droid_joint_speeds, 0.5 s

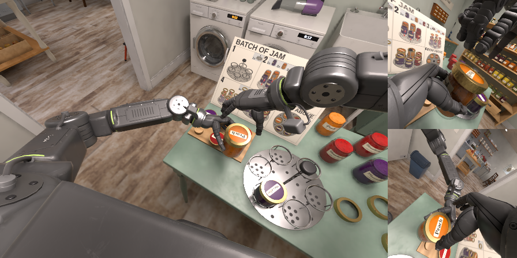R joints 115 40 -110 125 97 -40 10, 401 -15 261, 0 0 -100, 29 96 0, 81, tips 12 -10 103, 17 89 104, 4 90 105, -10 90 103, -24 88 86. L joints 46 43 -69 103 126 -38 3, 408 -15 158, -61 -72 -34, -77 64 0, 65, tips 12 1 105, 17 -78 107, 3 -76 106, -11 -75 102, -23 -77 91. Torso joints 791. Base. Camera 123 22 600, 54 17 -82, 30 -95 0

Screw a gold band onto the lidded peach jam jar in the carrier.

[-0.13, -0.02, -0.11, 0.03, -0.29, 0.11, 0.13, 0.00, 0.000, 0.000, 0.000, 0.000, 0.000, 0.000, 0.000, 0.000, 0.000, 0.000, 0.000, 0.000, 0.000, 0.000, 0.000, 0.00, 0.00, 0.00, 0.00, 0.00, 0.00, 0.00, 0.38, 0.000, 0.000, 0.000, 0.000, 0.000, 0.000, 0.000, 0.000, 0.000, 0.000, 0.000, 0.000, 0.000, 0.000, 0.000, 0.000, 0.000, 0.000, 0.000]
